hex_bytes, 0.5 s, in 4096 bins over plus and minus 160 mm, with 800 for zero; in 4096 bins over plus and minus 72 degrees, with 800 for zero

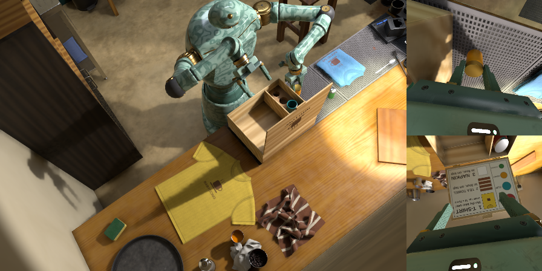R 57 1252 834, 50 67 -55, 74 -1 67, 109. L 272 1583 1030, 13 98 -17, 81 0 59, 39. Base. Camera 1650, -13 89 44, 99 15 0

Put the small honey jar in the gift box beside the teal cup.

8008008008008008000337C87FE70B800803800AF8800800800
